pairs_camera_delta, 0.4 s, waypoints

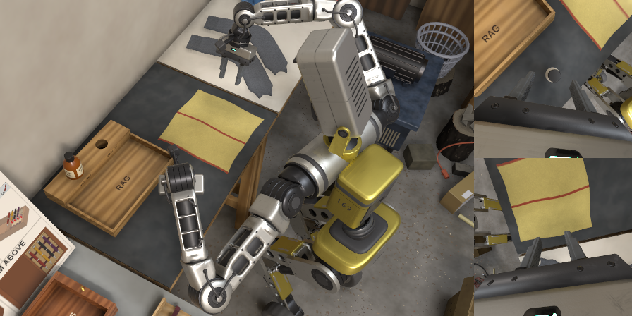R -21 -252 1525, -20 75 62, -87 -43 23, 45. L -147 89 1319, -8 21 97, 100 -1 9, 70. Base. Camera 2052, 6 -58 -82

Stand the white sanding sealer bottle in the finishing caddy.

L: position x=-2 y=+8 z=+39 grip=-23 | base forward=+0 left=+0 turn_left=+0.0
